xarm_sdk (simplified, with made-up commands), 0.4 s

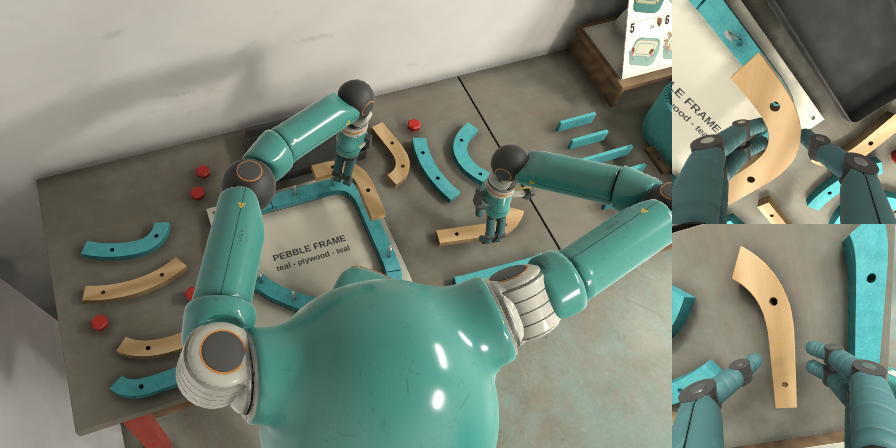R 343 -379 51, 0 -2 -100, -100 8 0, 48, tips 0 -33 145, 12 32 146, -12 32 146. L 522 -109 107, 1 0 -100, 81 -58 0, 32, tips 0 24 145, 12 -24 147, -12 -25 147. Base. Camera -304 185 1325, 49 -16 -86, -25 -97 4
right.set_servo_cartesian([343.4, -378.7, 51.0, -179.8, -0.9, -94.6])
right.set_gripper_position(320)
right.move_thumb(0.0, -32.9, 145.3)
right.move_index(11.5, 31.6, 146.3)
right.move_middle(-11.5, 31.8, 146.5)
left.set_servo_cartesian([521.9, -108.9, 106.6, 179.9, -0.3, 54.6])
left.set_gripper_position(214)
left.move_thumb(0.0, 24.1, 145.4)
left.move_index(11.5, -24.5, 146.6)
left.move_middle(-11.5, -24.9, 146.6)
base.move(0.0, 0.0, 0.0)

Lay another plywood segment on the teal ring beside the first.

right.set_servo_cartesian([345.4, -378.4, 20.4, -179.7, -0.9, -94.5])
right.set_gripper_position(319)
right.move_thumb(0.0, -32.6, 145.3)
right.move_index(11.5, 31.7, 146.3)
right.move_middle(-11.5, 31.5, 146.4)
left.set_servo_cartesian([522.1, -109.0, 103.7, 180.0, 0.0, 54.9])
left.set_gripper_position(117)
left.move_thumb(0.0, 10.5, 141.4)
left.move_index(11.5, -14.1, 144.0)
left.move_middle(-11.5, -14.5, 143.9)
base.move(0.1, 0.0, 0.0)
